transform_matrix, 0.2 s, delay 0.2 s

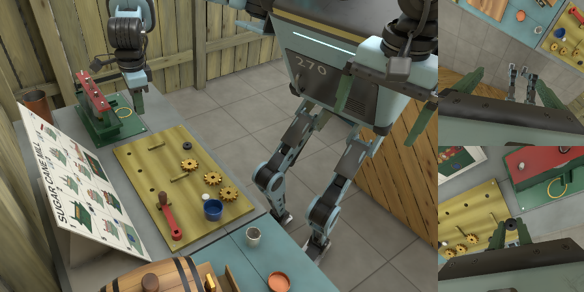R 473 -354 104, 1 1 -100, -39 -92 -2, 24. L 386 206 315, 0 0 -100, 0 -100 0, 110. Base. Camera 876 307 641, -55 -49 -67, -68 73 2
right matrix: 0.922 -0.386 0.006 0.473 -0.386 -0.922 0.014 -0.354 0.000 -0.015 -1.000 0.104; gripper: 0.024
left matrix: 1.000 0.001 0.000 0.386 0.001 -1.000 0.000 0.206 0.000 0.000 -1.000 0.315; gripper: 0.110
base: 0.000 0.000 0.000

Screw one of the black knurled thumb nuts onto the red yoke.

right matrix: 0.994 0.109 -0.001 0.530 0.109 -0.994 0.010 -0.409 0.000 -0.010 -1.000 0.151; gripper: 0.000
left matrix: 1.000 0.001 0.000 0.386 0.001 -1.000 -0.001 0.206 0.000 0.001 -1.000 0.315
